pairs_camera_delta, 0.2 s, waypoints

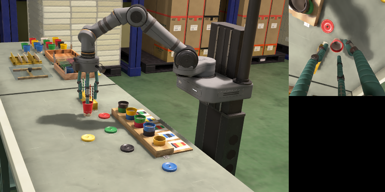R -268 8 1744, -6 94 34, 11 35 -93, 64. Base. Camera 706, 6 -94 -34

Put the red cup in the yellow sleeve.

position x=-1 y=+10 z=+4 rotation rx=+0.0 ry=+0.0 rz=+0.1 | base forward=+0 left=+0 turn_left=+0.0
